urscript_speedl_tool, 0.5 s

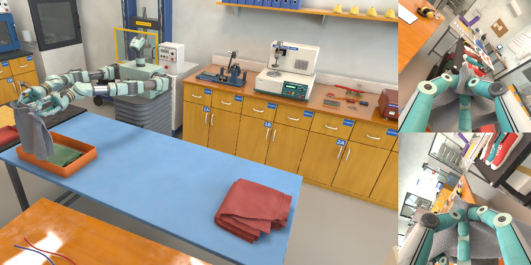R -860 602 1248, -32 17 -93, 4 99 16, 6, tips 0 -6 145, 9 8 146, -13 6 145. L -735 604 1186, -53 17 -83, -32 -95 1, 6, tips 0 6 147, 9 -9 146, -12 -6 141. Base. Camera 940, 3 50 87, 100 -5 0

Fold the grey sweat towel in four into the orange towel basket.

speedl(in_tool([0.005, 0.018, 0.012, 0.03, 0.02, -0.01]), a=5) # right
rq_move(190) # right
set_thumb([0.000, 0.000, 0.000]) # right
set_index([0.000, 0.000, 0.000]) # right
set_middle([0.000, 0.000, 0.000]) # right
speedl(in_tool([-0.008, -0.016, 0.014, -0.02, 0.02, 0.01]), a=5) # left
rq_move(193) # left
set_thumb([0.000, 0.000, 0.000]) # left
set_index([0.000, 0.000, 0.000]) # left
set_middle([0.000, 0.000, 0.000]) # left
set_base([0.000, 0.000, 0.000])
